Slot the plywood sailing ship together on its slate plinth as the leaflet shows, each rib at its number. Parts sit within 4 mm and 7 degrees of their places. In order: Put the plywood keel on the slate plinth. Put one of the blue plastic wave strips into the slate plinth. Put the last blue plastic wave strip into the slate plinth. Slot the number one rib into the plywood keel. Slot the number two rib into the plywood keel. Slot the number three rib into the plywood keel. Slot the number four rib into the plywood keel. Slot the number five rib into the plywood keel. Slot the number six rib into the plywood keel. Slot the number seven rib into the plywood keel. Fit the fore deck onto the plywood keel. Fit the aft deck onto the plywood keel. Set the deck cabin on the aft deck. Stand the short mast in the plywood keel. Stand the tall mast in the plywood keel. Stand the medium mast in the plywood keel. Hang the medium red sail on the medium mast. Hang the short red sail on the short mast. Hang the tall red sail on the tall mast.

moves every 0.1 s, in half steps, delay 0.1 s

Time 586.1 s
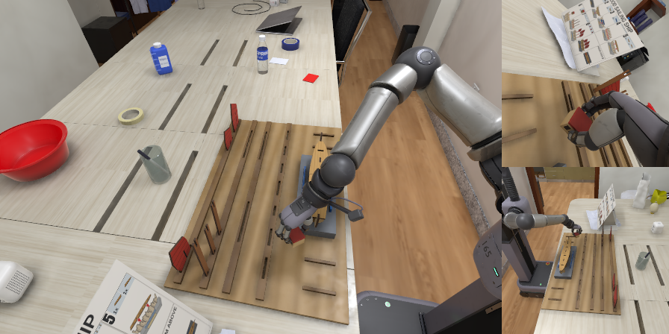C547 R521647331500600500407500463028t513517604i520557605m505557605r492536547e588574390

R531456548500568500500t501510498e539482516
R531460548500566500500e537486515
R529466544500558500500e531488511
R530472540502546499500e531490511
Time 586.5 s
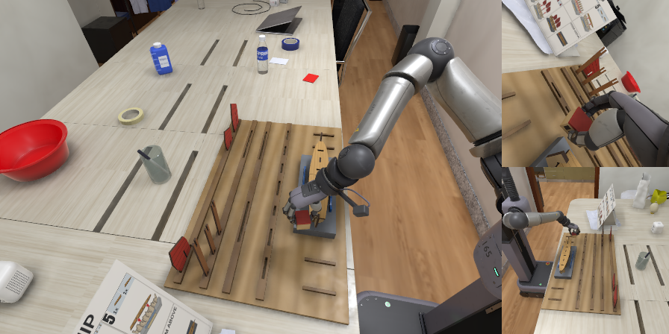C547 R526641339501600500400501500028t513517604i520557605m505557605r492536547e595570393

R531476539502532499500
R538482545502520499500
R549488555
R550498553
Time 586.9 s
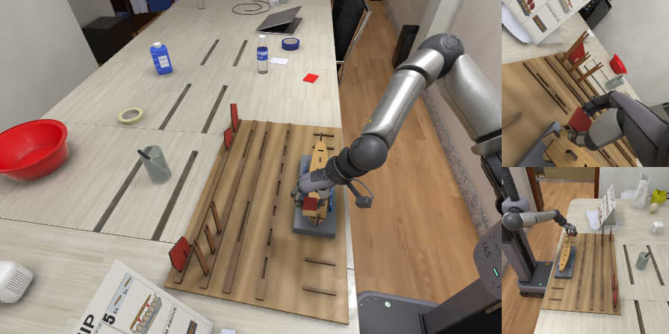C547 R531637346501600500402501518028t513517604i520557605m505557605r492536547e601569395

R543508541500502500500
R529512523
hold
hold
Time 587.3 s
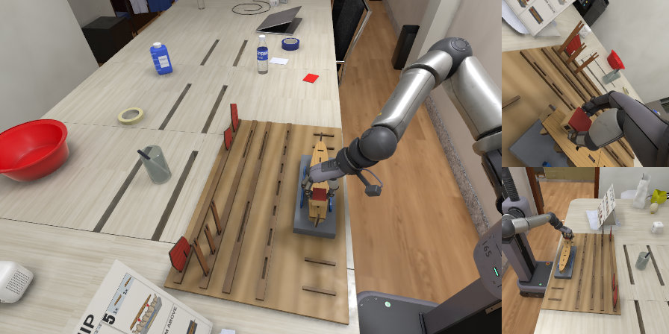C547 R538638353501600500402501519028t513517604i520557605m505557605r492536547e611574401

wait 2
R501500497
R502502499501500502500
R504504500502500504500
R504508500
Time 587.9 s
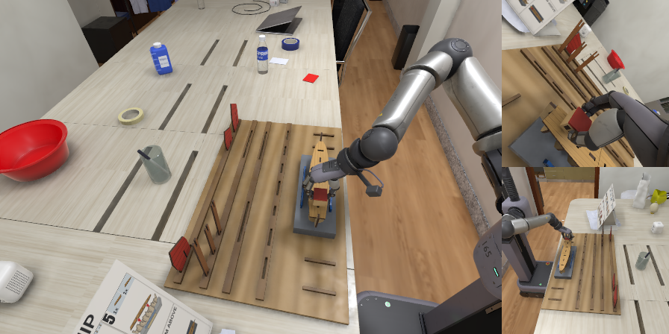C547 R538639354500600500402500519028t513517604i520557605m505557605r492536547e612575402

R502510499
R501512497
R501512497
hold
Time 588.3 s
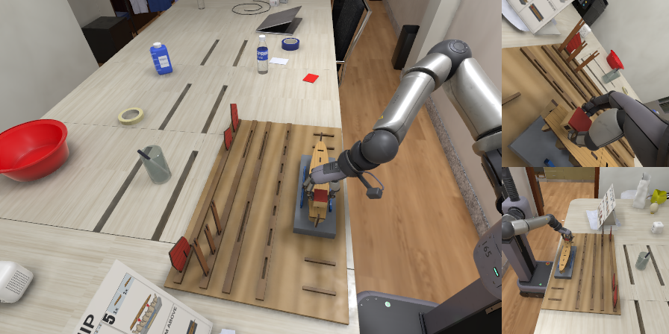C547 R538641354499600501402499519028t513517604i520557605m505557605r492536547e612576402

hold
R499500498
hold
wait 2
Rt500510499m500494498
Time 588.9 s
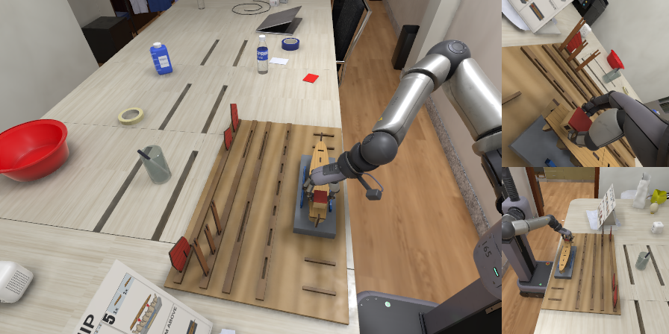C547 R538641354499600501402499519028t513517604i520557605m505557605r492536547e611576402

R501502497503500501500
R499506498
R499510498t500509499i500496499m500495498
R500512500501500502500t500507499i500497499m500496498
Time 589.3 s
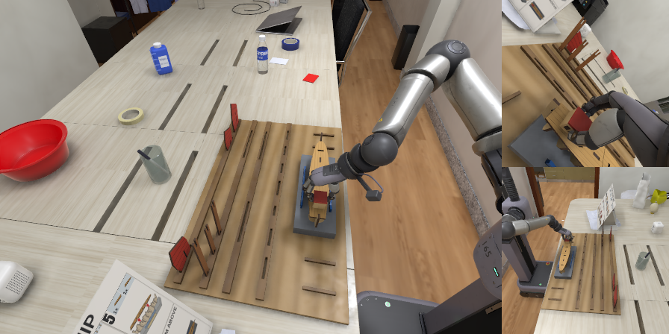C547 R538642354499600502402499519028t513517605i520557605m506557605r492536547e611576402

R500510500t500505499i500498500m500497499r500500501
R502508499t500505499r500499502
hold
Rt500506499r500499502
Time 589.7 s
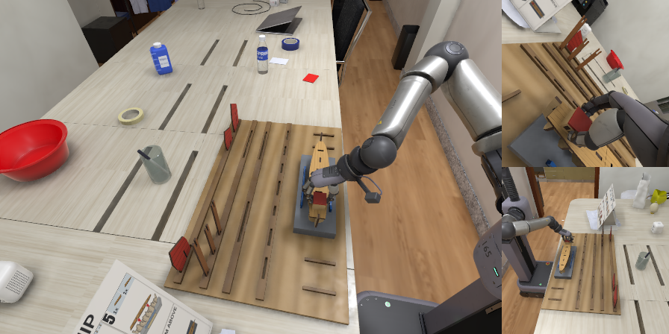C547 R538644354498600502402498519029t512516605i520557606m506557605r492536548e611577402

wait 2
Rt500504499i500498499m500498499
Rt500501500i500499500m500499500
Rt500499500i500501500m500501500
Rt500498500i500503500m500503500
Rt500497500i500504500m500504500
Rt500495500i500507500m500507500
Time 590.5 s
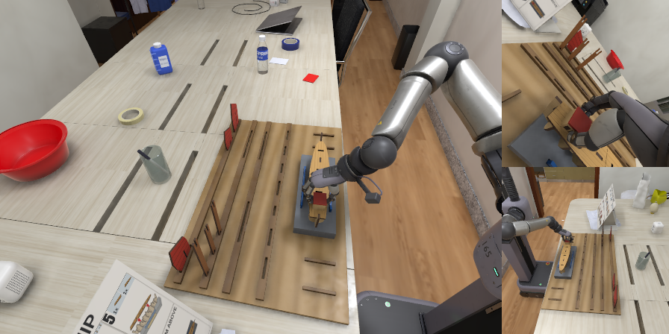C547 R538644354498600502402498519032t512514605i520559606m506559605r492535550e611577403

Rt500493500i500511500m500510500r500499503
Rt500496500i500508500r500499504
Rr500499504
Rr500500503
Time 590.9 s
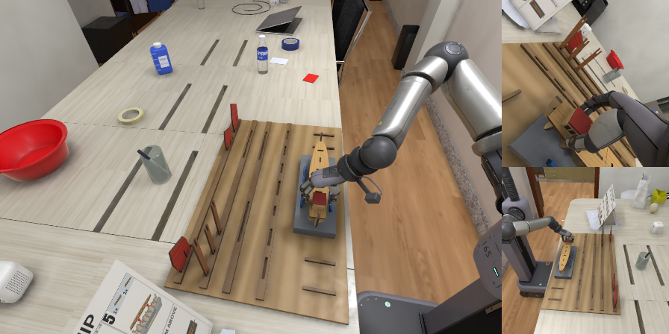C547 R538644354498600502402498519048t512509605i520569606m506569605r492534553e611577403

R499494498t500501500r500500502
R499484498
R499468498
R501454497
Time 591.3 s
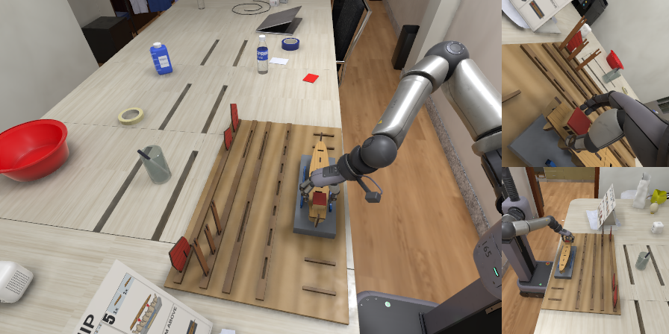C547 R538643354498600502402498519048t512509605i520569606m506570605r492534555e611577403

R501448497
R501462497
hold
R499490498
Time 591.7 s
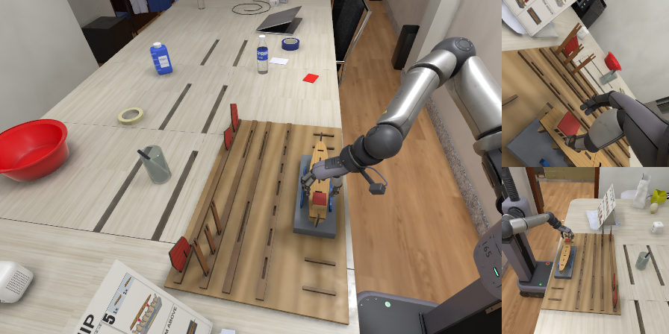C547 R538636354498600502402498519048t512509605i520569606m506570605r492534555e613574402

R499496498
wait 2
Rt500499500i499502500m499498499
Rt500494501i497507501m499487494
Rt500487500i495514500m498475481
